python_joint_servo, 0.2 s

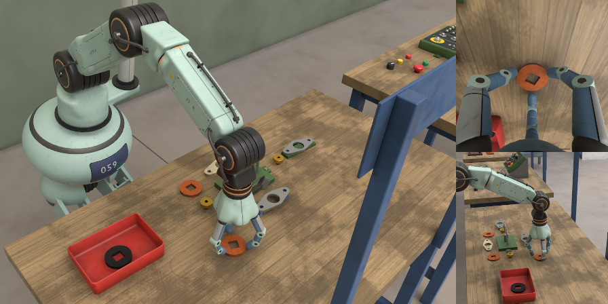R joints 9 39 68 2 62 25, 589 -96 23, 1 0 -100, 82 -57 1, 57, tips 0 -36 147, 31 18 147, -31 18 147. Torso joints 190. Base. Camera 971 -649 791, -47 63 -61, 78 62 5
arm.servo_j([0.161, 0.676, 1.192, 0.039, 1.083, 0.435])
arm.gripper.move(0.057)
arm.move_thumb(0.000, -0.036, 0.147)
arm.move_index(0.031, 0.018, 0.147)
arm.move_middle(-0.031, 0.018, 0.147)
torso.move(0.190)
base.move(0.000, 0.000, 0.000)

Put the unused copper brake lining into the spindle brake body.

arm.servo_j([0.160, 0.682, 1.195, 0.039, 1.073, 0.435])
arm.move_thumb(0.000, -0.037, 0.147)
arm.move_middle(-0.031, 0.018, 0.146)
